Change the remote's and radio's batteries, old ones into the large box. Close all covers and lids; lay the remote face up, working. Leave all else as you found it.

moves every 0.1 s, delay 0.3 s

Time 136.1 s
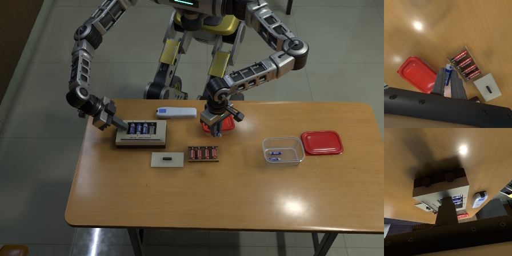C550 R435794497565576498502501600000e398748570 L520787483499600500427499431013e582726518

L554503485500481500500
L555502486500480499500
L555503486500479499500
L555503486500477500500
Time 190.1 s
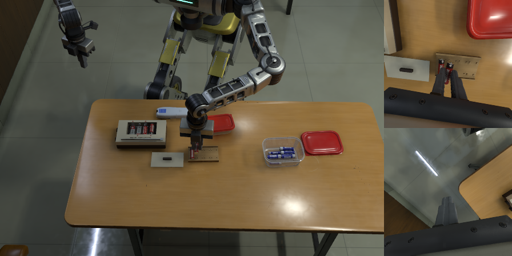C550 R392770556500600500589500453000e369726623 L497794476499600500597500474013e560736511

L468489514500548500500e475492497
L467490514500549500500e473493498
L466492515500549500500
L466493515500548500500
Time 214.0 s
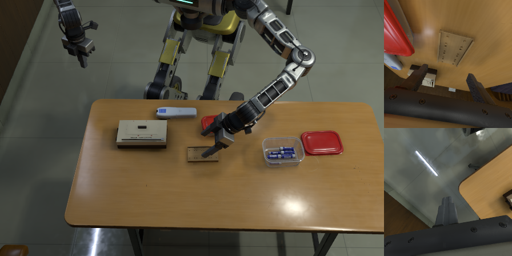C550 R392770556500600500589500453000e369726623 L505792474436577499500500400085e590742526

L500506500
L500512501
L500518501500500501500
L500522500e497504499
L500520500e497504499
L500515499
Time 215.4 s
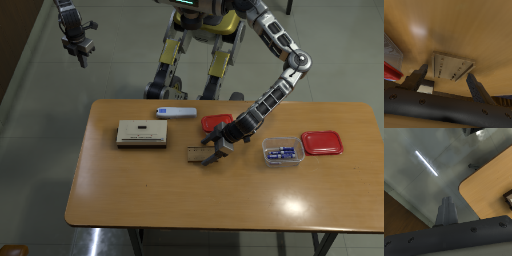C550 R392770556500600500589500453000e369726623 L505804474435576499500500400085e588746527

hold
L500500500500500500496
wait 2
L500496500
L501492500500499500500
L505488496500496500500
L511486490500492500500
L522485479500482500500
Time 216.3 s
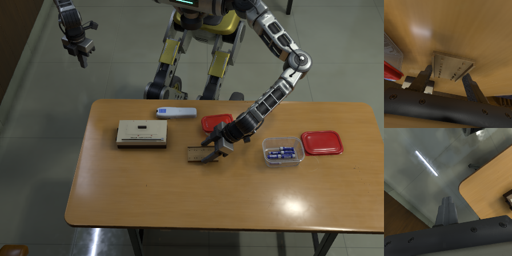C550 R392770556500600500589500453000e369726623 L505803474435576499501500400066e589746527

L533485469500473500500
L540486465500469500500
L542488464500468500500
L543489464500468500500
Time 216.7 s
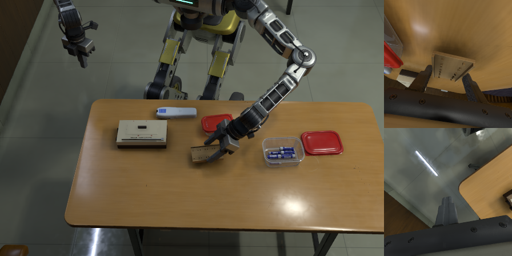C550 R392770556500600500589500453000e369726623 L513797468437577486521500402066e595741530

L543490464500470500500
L544490465500471500500
L544490465500471500500e501492499
L545490465500470500500
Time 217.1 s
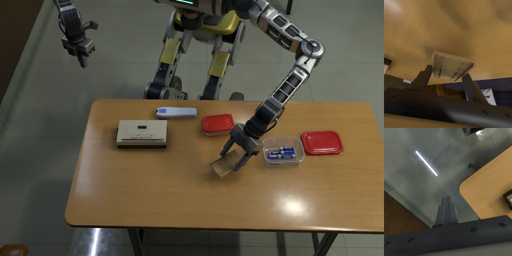C550 R392770556500600500589500453000e369726623 L531792452450576459563500423066e600737533

L545491466500470499500
L545491467500470499500
L546490467500468500500
L546491468500466500500
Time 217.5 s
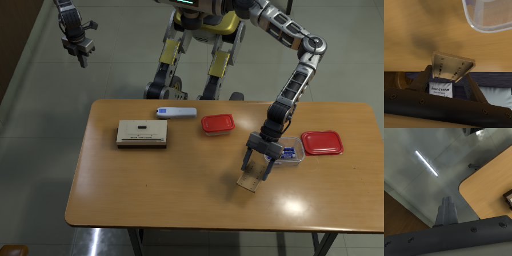C550 R392770556500600500589500453000e369726623 L548788439469576443588500452066e600735532

L544491470500465499500
L535492477500469499500
L524495485500476500500
L512498493500487500500
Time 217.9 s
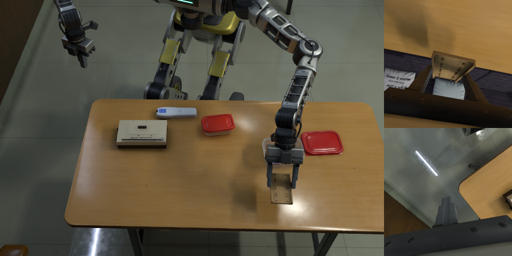C550 R392770556500600500589500453000e369726623 L571784423503577436600500505066e591736525

hold
L500500500
hold
L499500500500500500500 B500500501
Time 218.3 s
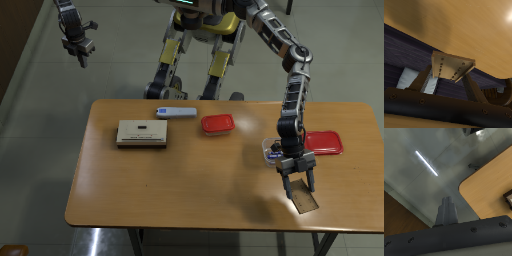C550 R392770556500600500589500453000e369726623 L580782417521577439594500534066e585736521

L499500500 B502500510
B507500525
R501500499 L502501500 B511500542
B515501555
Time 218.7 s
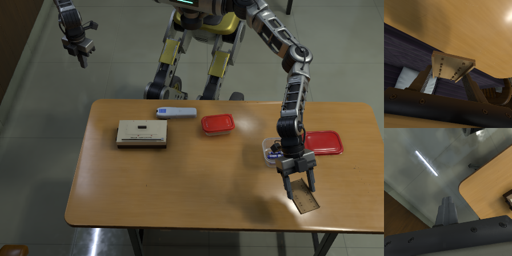C550 R392770555500600500589500454000e369726623 L581781418522577439594500534066e585736521

R500500499500499500500 L502500501 B517501563
R500500499 B517501564
B515501559
B513501549
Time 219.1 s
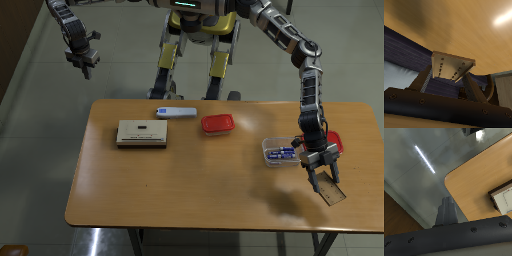C550 R400770536500600500594500466000e367726603 L606781426530576443589500546066e594736527

B509500534
L499500499 B504500517
R499500501 L498499499
R499500501 L498499499
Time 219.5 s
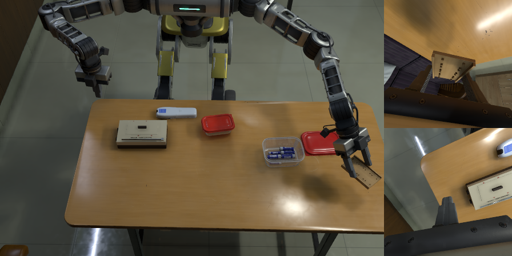C550 R413770514500600500599500483000e370726573 L634782440539577449580500560066e607736539

hold
R500500500500501500500
hold
hold
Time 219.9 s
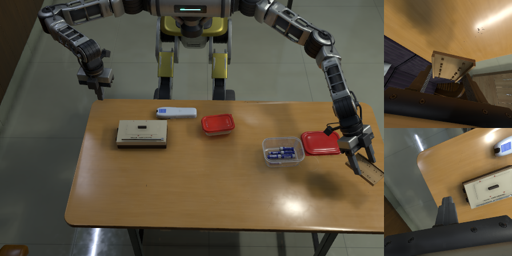C550 R414770513500600500599500485000e371726569 L636782442540577449579500562066e608736541

L501508501
L503518502500499500500
L505531504
L506538505500499500500
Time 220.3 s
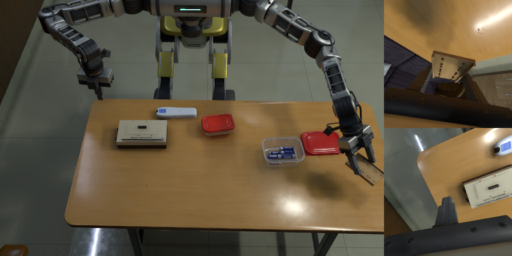C550 R414770513500600500599500484000e371726569 L636782442540577449579500562066e608736541

L506537504500498500500
L504529503
L502519502
L501511501
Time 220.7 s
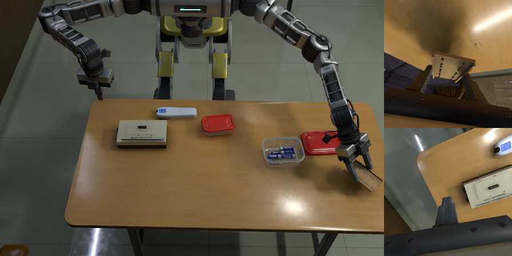C550 R414770513500600500599500484000e371726569 L639796444541577450578500563066e607740541

L500506500
L500504500500500500514
hold
hold
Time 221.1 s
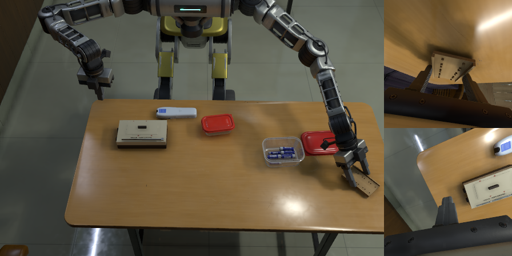C550 R414770513500600500599500484000e371726569 L640804444541577451577500564066e604744540

hold
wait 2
L500494500
L499487502501499501500
L495481512504493504500
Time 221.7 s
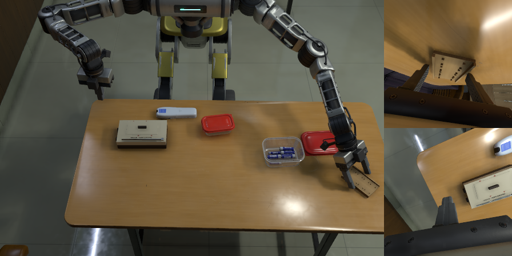C550 R414770513500600500599500484000e371726569 L639804444541577451577500564080e604745540

L489481525507485508531
L483485537511478512500
L477491546513473516500e510488508
L474495550512471518500
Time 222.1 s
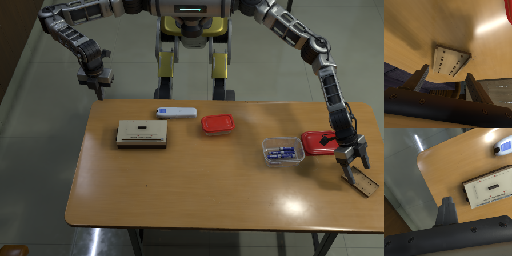C550 R414770513500600500599500484000e371726569 L637797449541582459570501572092e608741543

L473498551510471520500
L472499549508470522500
L472499546506470522500
L477499536504475519500
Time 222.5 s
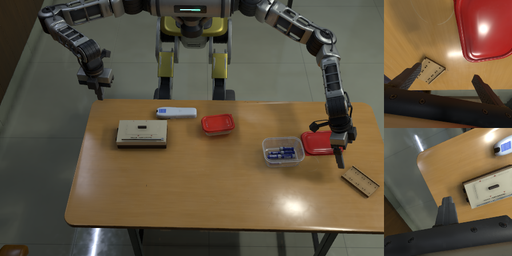C550 R414771513500600500599500484000e371726569 L628794467531594485540501592110e611738546

L485499524503481515500
L492500512502490509500
hold
L499500501500499501500
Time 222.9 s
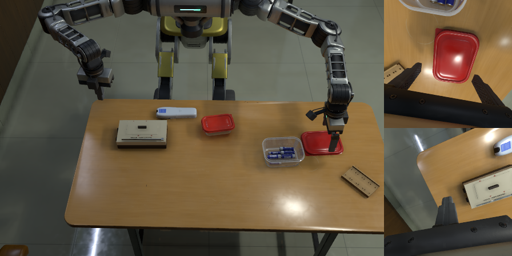C550 R414770513500600500599500484000e371726569 L617794484505600499501501600110e617736556

hold
L500500500500500500500
L500502500
L500506500
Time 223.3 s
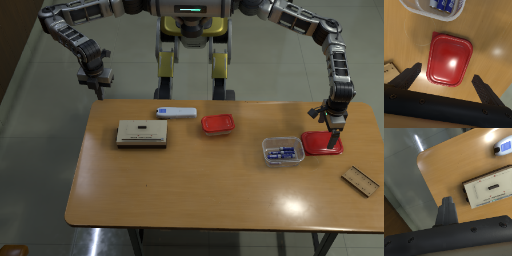C550 R414770513500600500599500484000e371726569 L616794486500600500494500600110e619736558

L500512500
L500519499
L500523500
L499521500
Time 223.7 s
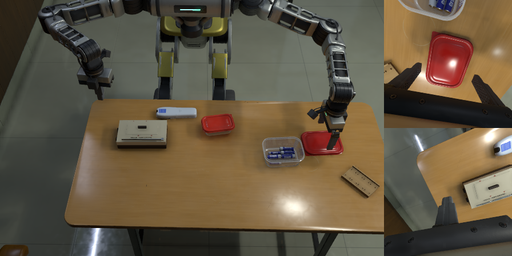C550 R414770513500600500599500484000e371726569 L616795486500600500495500600110e618736558

L499516500
L500510500
L501506500
L500503500500501500500
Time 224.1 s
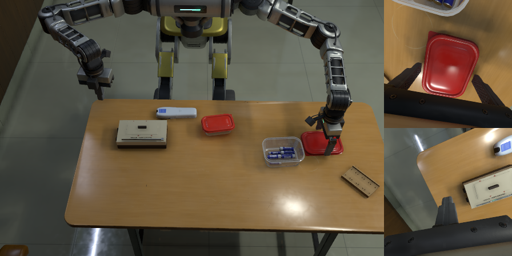C550 R414770513500600500599500484000e371726569 L615805486500600500495500600110e617740557

hold
hold
L499500500500500500460
L499500500500500500460
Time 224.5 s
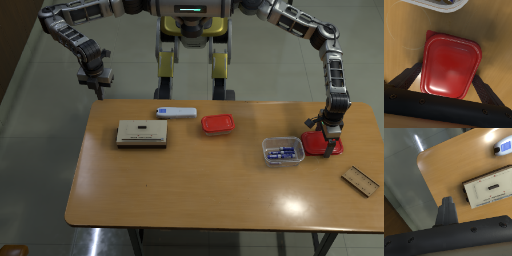C550 R414770513500600500599500484000e371726569 L616807486500600500495500600110e617740557

L501500500500500500490
L501500500500500500490
L500500500500500500490
hold
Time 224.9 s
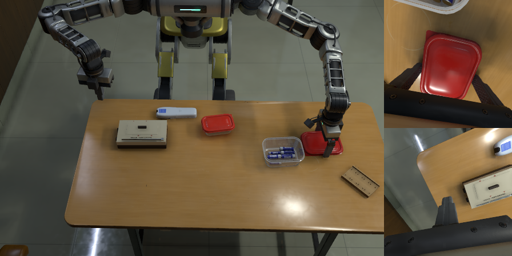C550 R414770513500600500599500484000e371726569 L615807486500600500495500600108e617740557

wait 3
L500495500
L500487500
L499474501
L496462502
L490455504e505484503
